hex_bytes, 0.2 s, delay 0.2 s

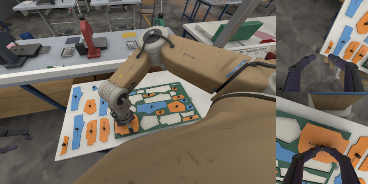R -64 549 151, 1 100 0, -89 1 -45, 7, tips 0 -12 145, 0 12 146. L -466 418 36, 0 100 0, 78 0 63, 33, tips 0 25 146, 0 -25 147. Base. Head -28 56. Camera 601, 0 83 56, 100 0 0

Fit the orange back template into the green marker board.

7FD80780F800800800FFF800800800800800800800800800800800800BC5800800800800800800800800800800800
